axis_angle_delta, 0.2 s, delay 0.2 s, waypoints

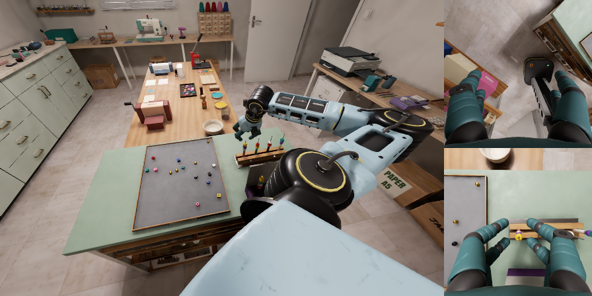R 321 -546 168, 28 -25 -93, -66 -75 0, 27, tips 19 -22 132, 19 21 132, -19 22 131, -19 -22 131. L 402 318 359, 0 0 -100, 0 -100 0, 112, tips 19 66 131, 19 -66 131, -19 -66 131, -19 66 131. Base. Head -54 46. Camera 99 -66 619, 40 -57 -72, -81 -58 0

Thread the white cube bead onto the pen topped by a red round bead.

right position: 2.9 4.5 0.0; rotation: 0.01 0.00 -1.00 24.4; gripper: 3.1; thumb: 0.0 -0.1 0.0; index: 0.0 0.2 0.0; middle: 0.0 0.1 0.0; ring: 0.0 -0.2 0.0
left position: 0.0 0.1 0.0; rotation: -0.81 -0.57 -0.10 0.1
base: 0.0 0.0 0.0
